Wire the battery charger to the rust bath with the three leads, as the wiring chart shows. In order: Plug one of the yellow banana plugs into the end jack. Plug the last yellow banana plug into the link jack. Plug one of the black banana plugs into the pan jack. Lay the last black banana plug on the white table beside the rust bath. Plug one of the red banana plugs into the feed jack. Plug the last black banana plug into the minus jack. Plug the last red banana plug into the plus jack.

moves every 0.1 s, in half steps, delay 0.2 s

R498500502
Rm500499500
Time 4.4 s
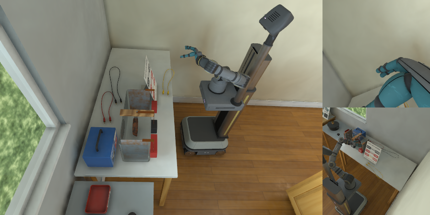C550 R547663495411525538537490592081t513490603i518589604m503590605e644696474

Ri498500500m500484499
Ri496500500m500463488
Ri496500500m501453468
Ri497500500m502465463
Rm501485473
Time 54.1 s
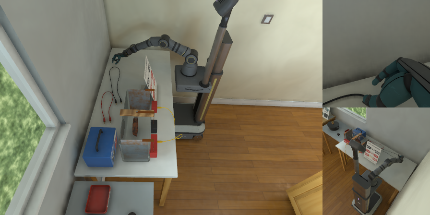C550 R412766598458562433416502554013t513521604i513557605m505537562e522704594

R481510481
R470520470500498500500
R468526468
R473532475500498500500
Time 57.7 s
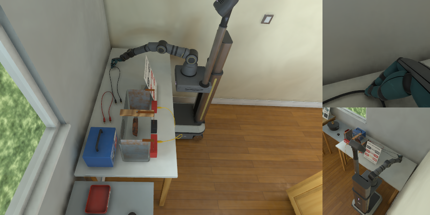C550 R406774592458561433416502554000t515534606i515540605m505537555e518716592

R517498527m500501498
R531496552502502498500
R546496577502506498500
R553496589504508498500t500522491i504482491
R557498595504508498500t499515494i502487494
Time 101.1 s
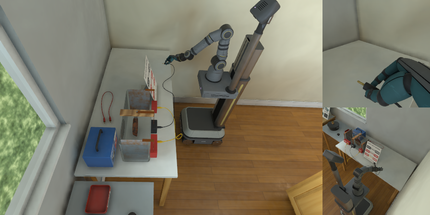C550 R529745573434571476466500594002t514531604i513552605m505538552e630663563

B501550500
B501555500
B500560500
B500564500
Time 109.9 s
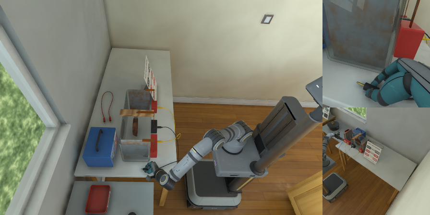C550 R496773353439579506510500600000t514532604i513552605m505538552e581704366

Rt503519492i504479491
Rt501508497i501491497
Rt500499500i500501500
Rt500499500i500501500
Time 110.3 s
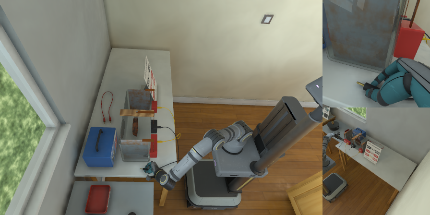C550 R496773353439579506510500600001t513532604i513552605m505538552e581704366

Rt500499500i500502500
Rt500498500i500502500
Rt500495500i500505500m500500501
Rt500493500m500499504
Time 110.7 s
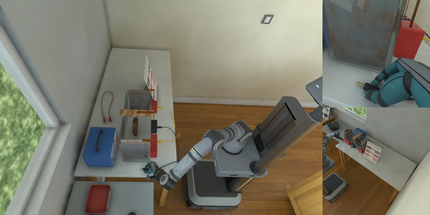C550 R496774353439579506510500600005t513529604i513554605m505538552e581704366

Rt500492500i500505500m500500506
Rt500493500m500500505
Rt499495500m500500505
Rt499500500m500499505
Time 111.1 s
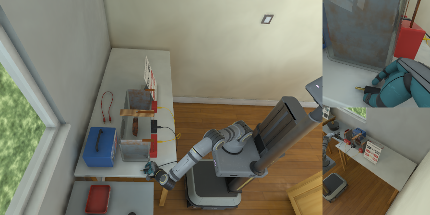C550 R496774354439579506510500600014t513521604i513559605m505537558e581704366

Rt500509499i500493499m500499503
Rt500514497i501488497m500500498
Ri501489497m500500497
Rt501510497i501491497m500500497
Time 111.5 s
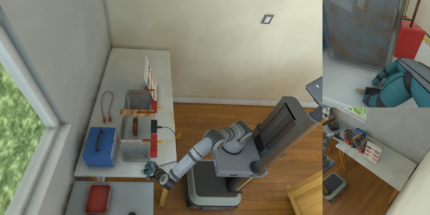C550 R496774354439579506510500600005t513527603i513553604m505536561e581704366

Rt500501500i500499500m500500497
hold
Rm500500497
Ri500499500
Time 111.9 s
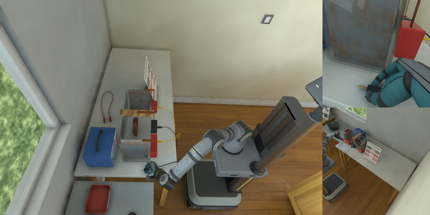C550 R496774354439579506510500600003t513529603i513552604m506537557e581704366

Rt500500501i500500501m500501499
Rm500500501
hold
Ri500498500m500500502
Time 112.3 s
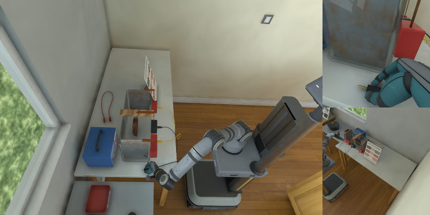C550 R496774354439579506510500600004t513528604i513553605m506537556e581704366

hold
Ri500499500m500500502
Rm500500502
R500486500m500500502
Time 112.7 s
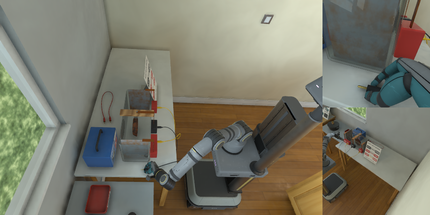C550 R496774354439579506510500600004t513528604i513553605m506537558e581704366

R502466498m500500502
R516440497
R538424496500496502500
R568420500500492504500m500500501
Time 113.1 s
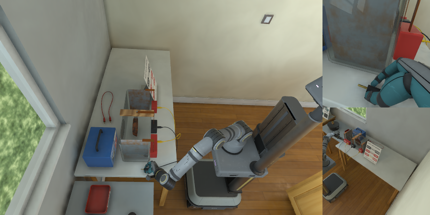C550 R496769353439579506510500600004t513528604i513553605m506537560e582702367

R600430505500488506500
R617440526502488506500
R617448556502490508500
R597452589502492508500t500496500i500502500
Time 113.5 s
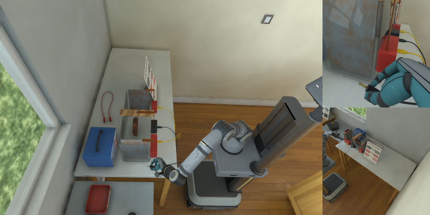C550 R510758353436577502504501600004t513528604i513553605m506537560e592684371

R576456614500496508500t500495500m499500502
R553462631500498506500t500495500i499503500
R539468640500498506500
R526476646500496506500
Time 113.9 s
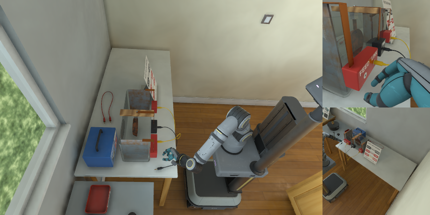C550 R524750369432574499499500600009t513524604i513555605m505537562e607670382

R518482649502494506500i500501500
R510490647502492504500
R505494640502492502500
R502498620500492502500
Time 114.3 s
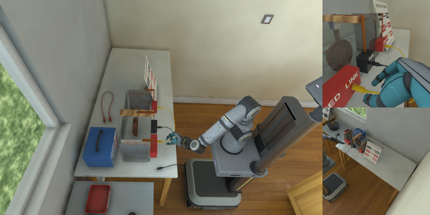C550 R527746393430571497496500600011t513523604i513556605m505537562e618665391

R501500594500492502500
R501502562
hold
R499500514
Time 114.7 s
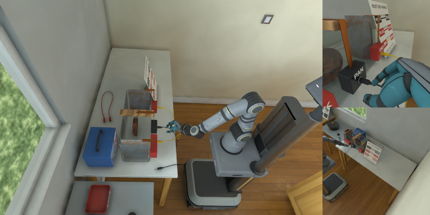C550 R527746411429570494491500600011t513523604i513556605m505537562e622663395

hold
hold
hold
R498500500
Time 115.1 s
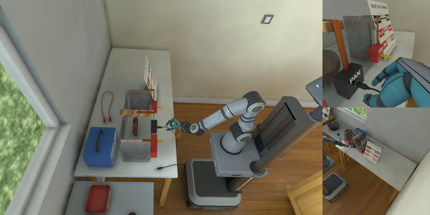C550 R527746412429570494491500600011t513523604i513556605m505537562e623663395

hold
hold
R496500500
hold
R498500500
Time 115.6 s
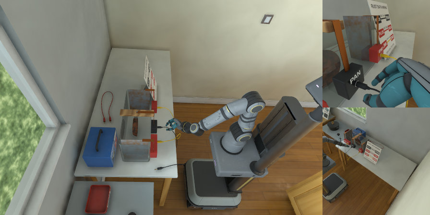C550 R527746412429570494491500600011t513523604i513556605m505537562e622663395

hold
R500500500
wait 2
B500496500
B500490500
B500483500
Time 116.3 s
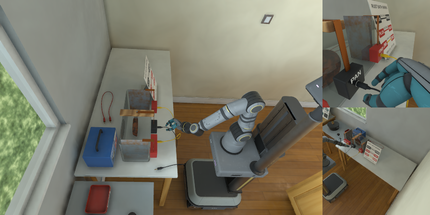C550 R527746411429570494491500600011t513523604i513556605m505537562e622663395

B500476500
B500469500
B500462500
B501456500
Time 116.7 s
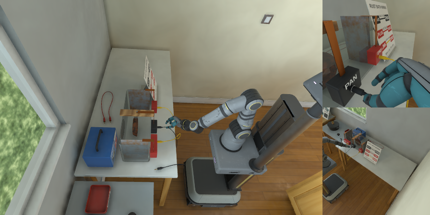C550 R527746420429570494491500600011t513523604i513556605m505537562e622663404

B501451500
B501445500
B500440500
B500435500
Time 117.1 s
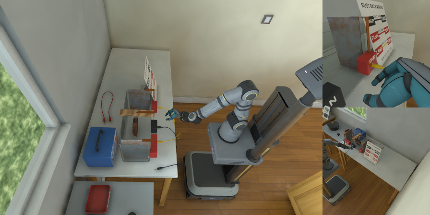C550 R526746437429570494491500600011t513523604i513556605m505537562e622663423

B500432500
B501428500
B501425500
B501423501
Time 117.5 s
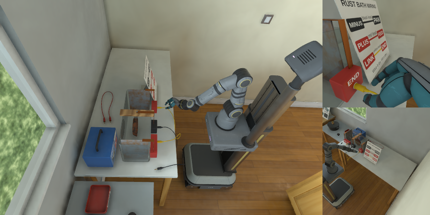C550 R526746463429570494491500600011t513523604i513556605m505537562e622663450

B500421501
B500420500
B500420500
B501421500
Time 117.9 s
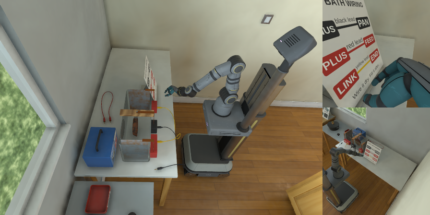C550 R526746494429570494491500600011t513523604i513556605m505537562e622663482

B501422500
B501423500
B500425500
B500428500
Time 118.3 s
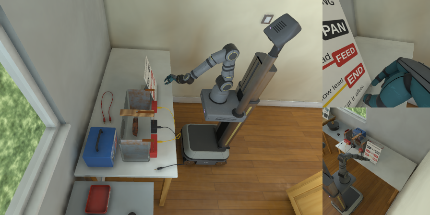C550 R526746525429570494491500600011t513523604i513556605m505537562e621663513

B500432500
B501437500
B501441500
B501446500
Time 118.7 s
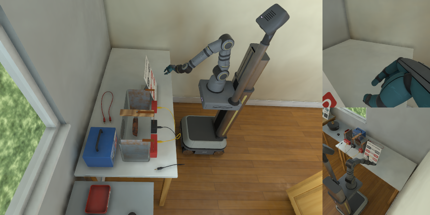C550 R526746554429570494491500600011t513523604i513556605m505537562e621663541

B500451500
B500457500
B500464500
B500471501
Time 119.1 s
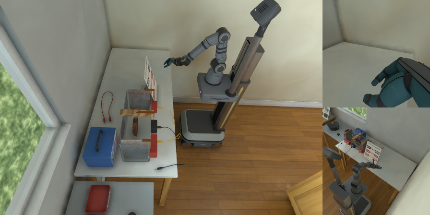C550 R525746575429570494491500600011t513523604i513556605m505537562e621663561

B500477500
B500484500
B500491500
B504497500
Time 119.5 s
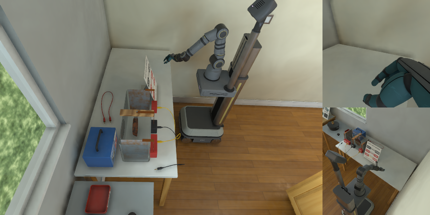C550 R526746587429570494491500600011t513523604i513556605m505537562e621663571

B514498500
B528497500
B542495501
B553494501
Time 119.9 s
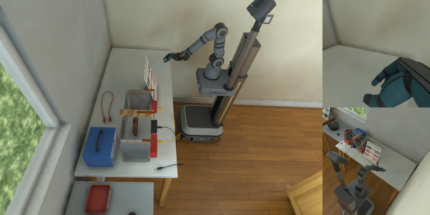C550 R523746588429570494491500600011t513523604i513556605m505537562e616663572

B561493501
B564492500
B563492500
B558492500
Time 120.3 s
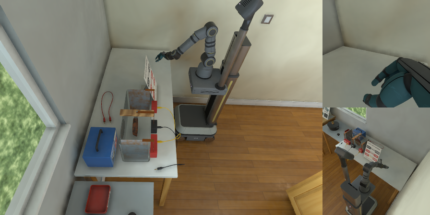C550 R501746590429570494491500600011t513523604i513556605m505537562e593663575

B549494500
B537495500
B522497500
hold
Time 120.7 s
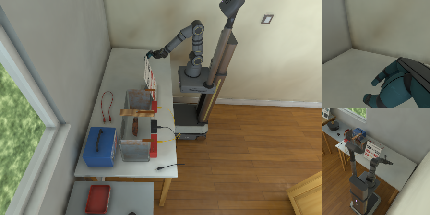C550 R478746593429570494491500600011t513523604i513556605m505537562e573663577

hold
hold
hold
hold
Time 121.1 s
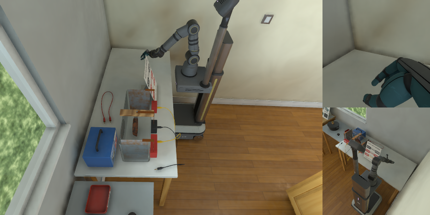C550 R475746593429570494491500600011t513523604i513556605m505537562e571663578

R492502498500492502500t500498500i500502500
R482504495498484502500
R471506490496474504500
R461508486496466506500
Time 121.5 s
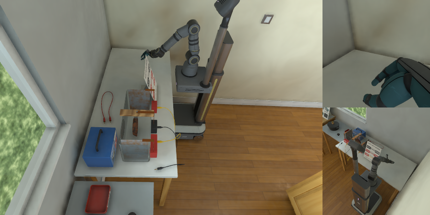C550 R475746593429570492489500599012t513522604i513557605m505537562e570663578

R455510481496458508500
R451512479496452508500
R449512479494450508500
R449512479494452506500
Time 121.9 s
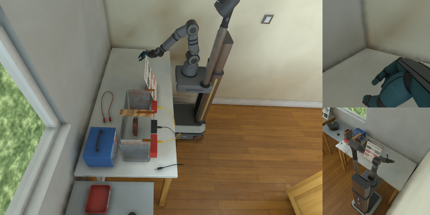C550 R467748589430567475467501594014t513521604i513558605m505537562e567664578

R449512479494452506500
R449512477494452506500
R447512477494450508500
R447514475494450508500
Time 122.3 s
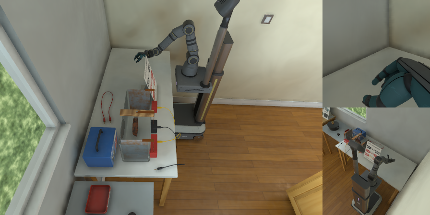C550 R460750586436564457445502584014t513521604i513558605m505537562e560666581

R446514469494450508500
R444514459492450508500
R441516443492450508500
R438518426492450508500
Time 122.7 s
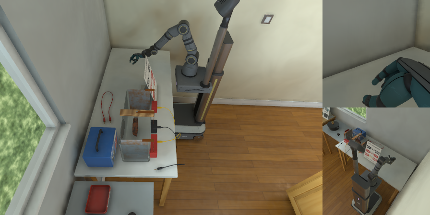C550 R452752580449561439424502565014t513521604i513558605m505537562e551671590

R437520406492452506500
R438522390492456506500
R443522377492460504500
R447524369494464504500
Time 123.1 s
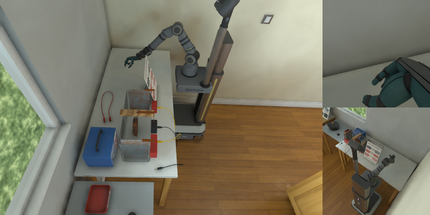C550 R442756565468556424408502539014t513521604i513558605m505537562e541681598

R452524365494468502500
R454524365494472502500
R454524365494474502500
R456522365494474502500
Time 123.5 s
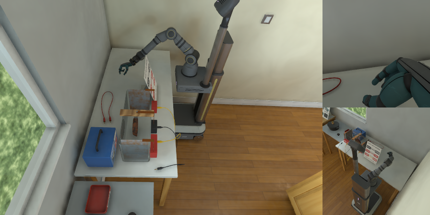C550 R434760544483553417402502521014t513521604i513558605m505537562e530692595

R457522369496474502500
R461520378496476500500
R468516398496482500500
R476510423496486500500
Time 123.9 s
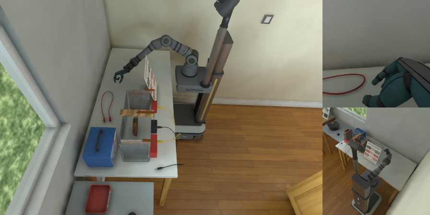C550 R428763525494551414400502508014t513521604i513558605m505537562e521704583

R487504453
hold
R498500494
R500498500500500502500
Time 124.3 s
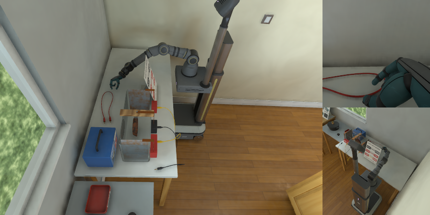C550 R425765513501550413400503500014t513521604i513558605m505537562e519711575

hold
hold
hold
R499504486t500501500i500498500
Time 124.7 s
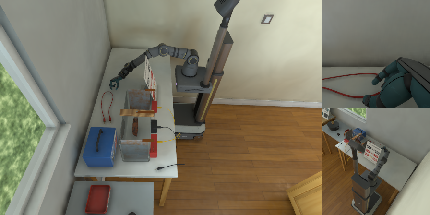C550 R425766512501550413400502500014t513521604i513558605m505537562e519712575

R496510470500498500500t501508499i501492498m500500498
R493518450500496500500t500502500i500498500m501500500
R493524442500494500500t500499501i499502501
R493530446500494500500i499504501m500500501
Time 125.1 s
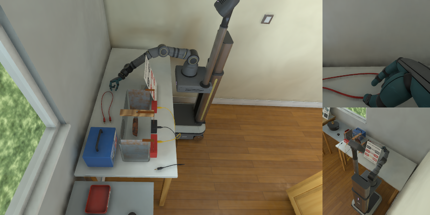C550 R424767508502550413400502499007t513525604i514553604m505537561e518715572

R495532456
R496532470
R499528482
R500520492
